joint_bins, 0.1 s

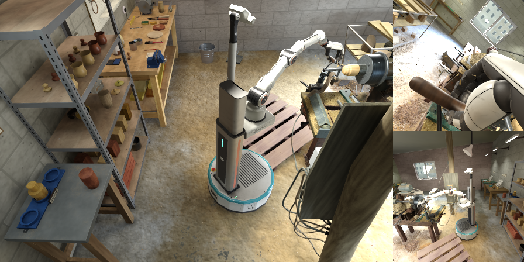R joints -10 55 40 -62 59 41, 954 34 273, 21 -21 -95, 85 -45 29, 26, tips 21 38 177, 30 86 178, 6 86 177, -17 82 172, -39 84 155. Torso joints 574. Base. Camera -969 -939 1387, 34 60 -72, 84 -53 -5

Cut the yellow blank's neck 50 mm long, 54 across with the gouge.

128 128 128 128 128 128 21 128 128 128 128 128 128 128 128 128 128 128 128 128 128 128 128 128 128 128
